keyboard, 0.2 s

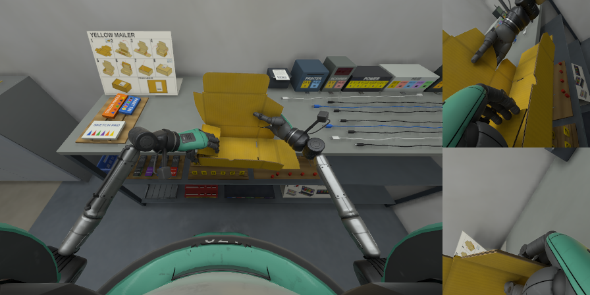R 132 367 428, -96 -14 25, 22 25 94, 0, tips 17 41 124, 22 53 121, 1 57 127, -14 61 123, -27 67 110. L -56 440 294, 20 96 18, -89 26 -38, 66, tips 15 -6 125, 21 -87 126, 4 -87 125, -13 -87 122, -27 -90 109. Base. Head 0 50. Camera 1360, 0 80 60, 100 0 0

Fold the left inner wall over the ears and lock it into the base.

L> a2 f1 w4 k1 e6 z3 middle 0 -1 0
